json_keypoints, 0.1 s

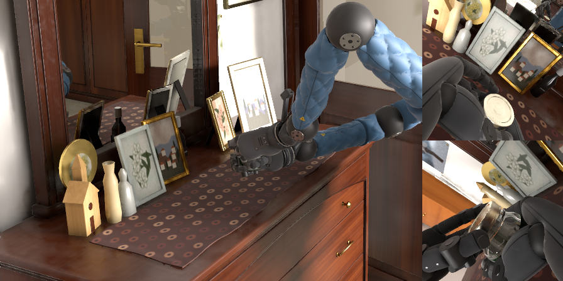R 531 308 111, -25 97 4, 96 25 -8, 18, tips 15 30 120, 26 75 125, 6 54 119, -14 43 56. L 541 275 148, 52 -72 -46, -74 -65 18, 37, tips 17 -10 123, 27 -82 125, 6 -44 75, -13 -40 67. Camera -296 1724 688, 52 -80 -30, -84 -53 -5
{"right": {"points": [560.6, 191.8, 106.6, 512.4, 303.2, 112.8, 549.0, 312.7, 109.8], "thumb": [14.6, 29.9, 120.1], "index": [26.1, 74.7, 124.7], "middle": [5.6, 53.9, 119.4], "ring": [-13.6, 42.8, 56.3]}, "left": {"points": [478.7, 362.0, 203.7, 519.6, 257.1, 153.2, 561.6, 293.6, 143.1], "thumb": [17.0, -10.0, 123.5], "index": [26.8, -82.4, 124.9], "middle": [5.6, -43.8, 75.4], "ring": [-13.1, -40.0, 66.9]}}

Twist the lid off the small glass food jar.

{"right": {"points": [560.5, 191.8, 106.5, 519.5, 305.1, 112.0, 541.6, 310.8, 110.2], "thumb": [16.8, 58.0, 110.1], "index": [25.8, 68.9, 124.3], "middle": [5.6, 45.2, 116.2], "ring": [-13.7, 42.7, 56.6]}, "left": {"points": [478.9, 361.2, 203.9, 519.6, 256.3, 153.3, 561.8, 293.1, 143.1], "thumb": [17.1, -10.3, 123.6], "index": [27.3, -82.2, 125.0], "middle": [5.6, -43.6, 74.9], "ring": [-13.1, -40.0, 67.0]}}
